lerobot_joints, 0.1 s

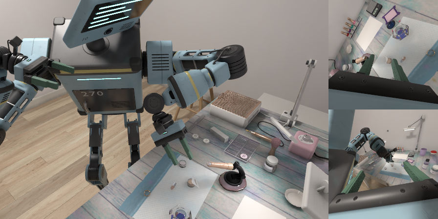R joints 87 27 -6 143 -84 82 13, 342 -80 378, 18 95 -26, 98 -18 4, 110. L joints -31 132 58 133 -120 92 63, 491 294 136, 50 42 -75, -19 -79 -58, 49. Torso joints 328. Camera 1051 170 719, -82 9 -56, 10 100 1
{"right_j1.pos": 86.6, "right_j2.pos": 27.5, "right_j3.pos": -6.5, "right_j4.pos": 142.5, "right_j5.pos": -84.1, "right_j6.pos": 81.8, "right_j7.pos": 13.5, "right_grip.pos": 100, "left_j1.pos": -30.9, "left_j2.pos": 131.7, "left_j3.pos": 58.0, "left_j4.pos": 132.7, "left_j5.pos": -119.7, "left_j6.pos": 92.2, "left_j7.pos": 63.1, "left_grip.pos": 45, "t1.pos": 328.1}

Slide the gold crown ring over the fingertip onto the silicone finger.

{"right_j1.pos": 86.6, "right_j2.pos": 27.5, "right_j3.pos": -6.5, "right_j4.pos": 142.5, "right_j5.pos": -84.1, "right_j6.pos": 81.8, "right_j7.pos": 13.5, "right_grip.pos": 100, "left_j1.pos": -32.2, "left_j2.pos": 131.3, "left_j3.pos": 61.5, "left_j4.pos": 132.1, "left_j5.pos": -118.0, "left_j6.pos": 86.1, "left_j7.pos": 66.8, "left_grip.pos": 42, "t1.pos": 328.2}
